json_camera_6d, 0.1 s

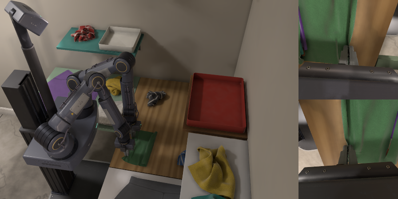R -135 324 1664, 5 72 69, 97 11 -19, 2. L -102 226 1763, 5 72 69, -97 -12 20, 2. Base. Camera 2154, -2 -71 -70
{"right": {"position": [-0.135, 0.324, 1.664], "rotation": [0.217, -0.686, 0.695, 0.975, 0.113, -0.192], "gripper": 0.002}, "left": {"position": [-0.102, 0.226, 1.763], "rotation": [-0.222, 0.683, -0.696, -0.973, -0.115, 0.197], "gripper": 0.002}, "base": [0.000, 0.000, 0.000]}

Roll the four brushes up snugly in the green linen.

{"right": {"position": [-0.133, 0.325, 1.665], "rotation": [0.217, -0.685, 0.695, 0.975, 0.113, -0.193], "gripper": 0.004}, "left": {"position": [-0.100, 0.228, 1.765], "rotation": [-0.222, 0.682, -0.697, -0.974, -0.115, 0.198], "gripper": 0.004}, "base": [0.000, 0.000, 0.000]}
